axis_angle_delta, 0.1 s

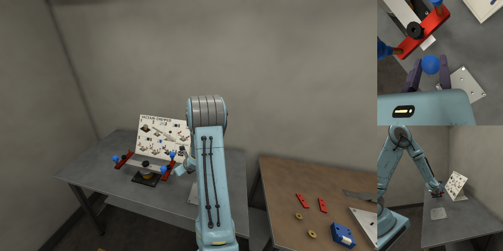R 495 -203 137, 63 7 -77, 11 -99 0, 35. Base. Camera 11 129 746, 68 -54 -50, -62 -79 0

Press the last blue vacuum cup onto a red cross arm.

position: 1.0 0.5 4.7; rotation: 0.00 0.00 1.00 1.0; gripper: 3.5
base: 0.0 0.0 0.0
